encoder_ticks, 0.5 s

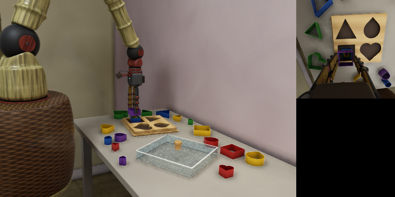R joints -15 23 34 93 1 30 26, 559 144 88, 0 1 -100, -20 -98 -1, 52. Torso joints 332. Base. Camera -90 -1054 446, 51 83 -22, 86 -52 2
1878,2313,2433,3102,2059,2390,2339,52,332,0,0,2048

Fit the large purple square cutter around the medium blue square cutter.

1883,2320,2434,3096,2051,2385,2341,51,332,0,0,2048
